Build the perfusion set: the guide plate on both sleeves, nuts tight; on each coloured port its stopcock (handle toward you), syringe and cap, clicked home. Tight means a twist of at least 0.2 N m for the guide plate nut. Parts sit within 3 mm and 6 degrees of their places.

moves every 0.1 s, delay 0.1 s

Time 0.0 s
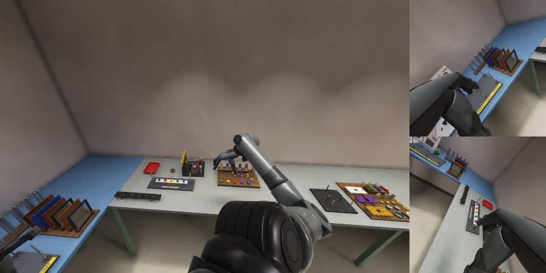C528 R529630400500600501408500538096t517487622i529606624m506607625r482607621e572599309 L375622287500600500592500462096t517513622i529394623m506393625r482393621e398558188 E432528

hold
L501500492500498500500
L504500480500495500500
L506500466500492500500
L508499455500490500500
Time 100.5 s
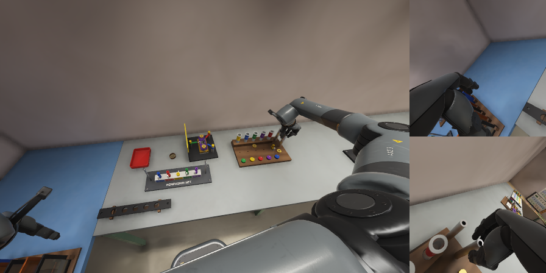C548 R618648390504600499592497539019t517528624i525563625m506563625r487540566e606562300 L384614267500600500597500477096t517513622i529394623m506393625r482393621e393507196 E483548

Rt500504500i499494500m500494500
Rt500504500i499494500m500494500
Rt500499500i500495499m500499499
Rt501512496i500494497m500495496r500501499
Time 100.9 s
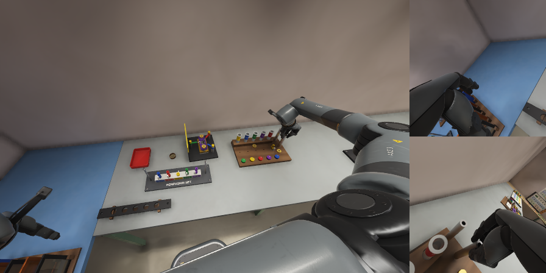C548 R618648390504600499592497539011t517530624i524557625m506558625r487540566e606562300 L384614267500600500597500477096t517513622i529394623m506393625r482393621e393507196 E483548

Rt503525491i499489495m500490494r500500497
R500498500t503526490m500489495
R500488500t502522492m500490496r500500497
R499475500r500500497
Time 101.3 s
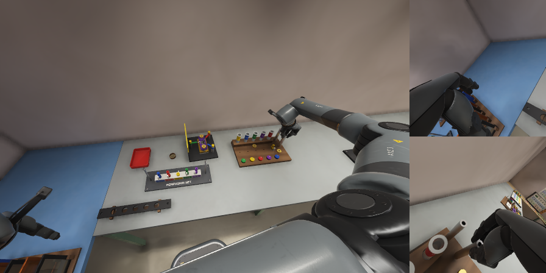C548 R618646390504600499592497539007t517533623i524556625m506557624r487540563e606561300 L384614267500600500597500477096t517513622i529394623m506393625r482393621e392507195 E483548

R496461500r500500497
R490451500500499500500t503522492i499488496m500489495r500500497
R477448501499497500500t503525490i499487495m500487494r500500497
R464450501499496500500t504528488i499485494m500486493
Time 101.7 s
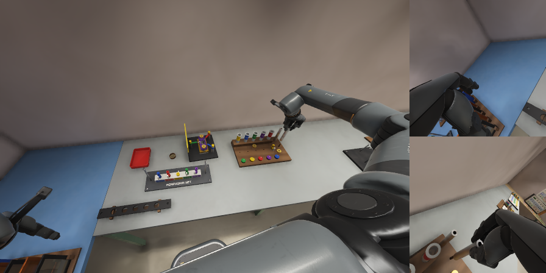C548 R613627390504600499591497541007t517533623i524556625m506557624r487540559e609552297 L384614267500600500597501477096t517513622i529394623m506393625r482393621e392507196 E483548

R452458501499495500500t504529487i499484493m500485492r500501498
R445468500499494500500
R438478499500494501500r500501499
R436487498500493501500
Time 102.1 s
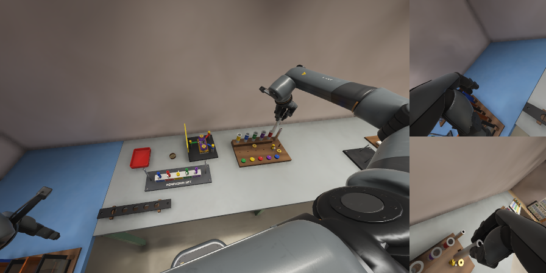C548 R590612390504600499587497549006t517534623i524556625m506557624r487541557e607548300 L384614267500600500597500477096t517513622i529394623m506393625r482393621e393507196 E483548

R435494496499493500500r500502499
R434497495499493500500
R434498493500492500500
R435497491500492500500
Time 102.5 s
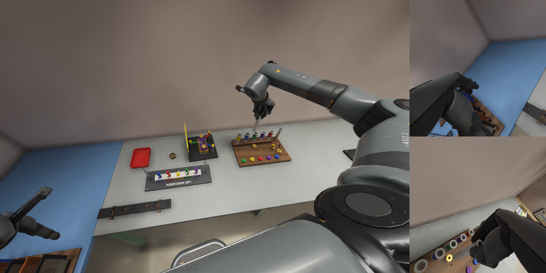C548 R565610388504600499582497557006t517534623i524556625m506557624r486543556e602551306 L384614267500600500597501477096t517513622i529394623m506393625r482393621e392507196 E483548

R435496489500493500500
R435495488500493500500
R436494487500493500500
R437494485500492501500
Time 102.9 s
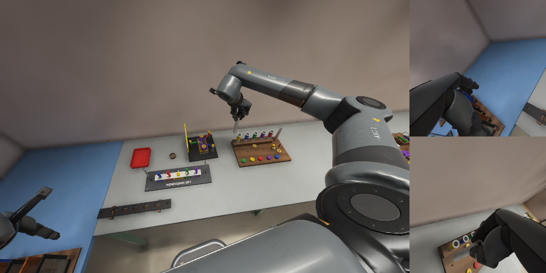C548 R533608382504600500575497566006t517534623i524556625m506557624r486543556e588555317 L384614267500600500597501477096t517513622i529394623m506393625r482393621e393507196 E483548

R437494483499492501500e464498519
R438494482499493500500e461487519
R438493481500493500500e459483517
R439493479500493500500e456482514
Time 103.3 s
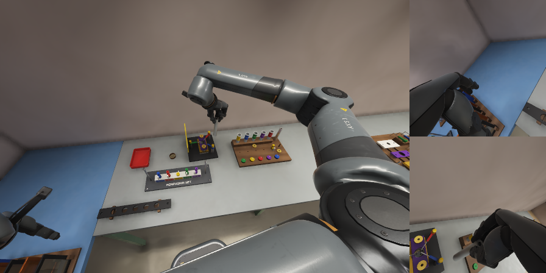C548 R506605375504600500567497574006t517534623i524556625m506557624r486543556e571552325 L384614267500600500597501477096t517513622i529394623m506393625r482393621e392507196 E483548

R440493477500493500500e454484511
R440494476500492501500e452483508
R441494475500492501500e452479503
R441494473500493501500e449485500
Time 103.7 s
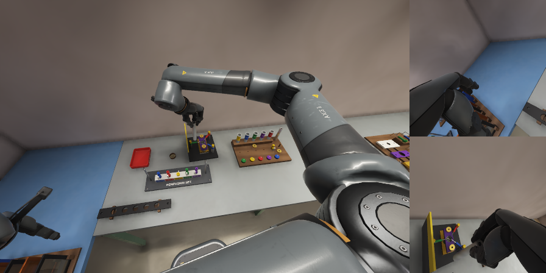C548 R480602364504600500558498582006t517534623i524556625m506557624r486543556e550543328 L384614267500600500597501477096t517513622i529394623m506393625r482393621e393507195 E483548

R441495471500493500500e449492496
R442497470500493500500e447491492
R442498469500493501500e449494488
R443499468501492501500
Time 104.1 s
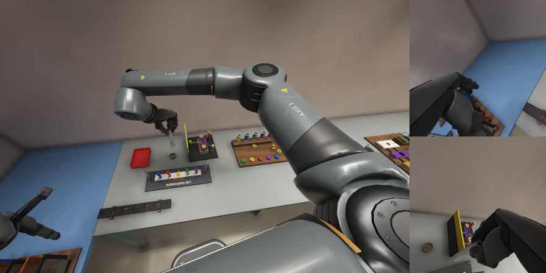C548 R454602351504600501549497587006t517534623i524556625m506557624r486543556e528541325 L384615267500600500597501477096t517513622i529394623m506393625r482393621e392508196 E483548

R445502467500492501500
R447504467500493501500
R454509469500494501500
R463513474501495501500
